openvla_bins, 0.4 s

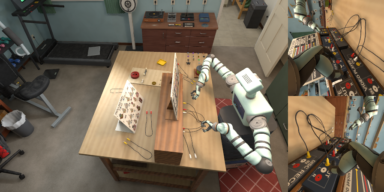R 425 10 1542, -65 53 54, 6 75 -66, 9, tips 15 24 90, 14 55 92, 6 36 62. L 446 250 1330, -65 54 54, 7 75 -66, 10, tips 15 -24 90, 15 -55 91, 5 -37 62. Base. Camera 1413, -6 -65 -76

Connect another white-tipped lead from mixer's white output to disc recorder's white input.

132 124 126 127 127 129 30 128 128 128 128 128 128 128 128 128 133 124 127 128 127 129 30 128 128 128 128 128 128 128 128 128 87 181 141
